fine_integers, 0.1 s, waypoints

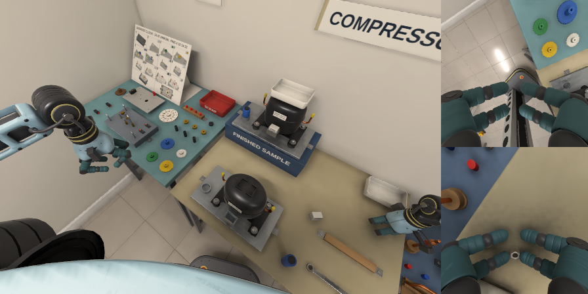R 399 -523 793, 0 0 -100, -29 96 0, 14, tips 19 -15 109, 19 15 109, -19 15 109, -19 -15 109. L 317 387 1037, 0 0 -100, 63 -77 0, 14, tips 19 15 109, 19 -15 109, -19 -15 109, -19 15 109. Base. Camera 124 16 1493, 58 13 -80, 22 -97 0
39945,-52280,79335,-4594,31072,71,1418,1851,-1533,10895,1857,1505,10893,-1857,1471,10906,-1857,-1496,10897,31682,38687,103729,-29550,-10575,34,1390,1858,1496,10919,1857,-1514,10903,-1857,-1500,10895,-1857,1463,10914,0,0,0

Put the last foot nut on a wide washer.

39963,-52261,79378,-4480,31082,54,1187,1851,-1285,10892,1857,1266,10901,-1857,1233,10914,-1857,-1250,10893,31666,38756,103649,-29551,-10575,38,1395,1858,1535,10906,1857,-1549,10898,-1857,-1491,10904,-1857,1499,10959,44,23,-9
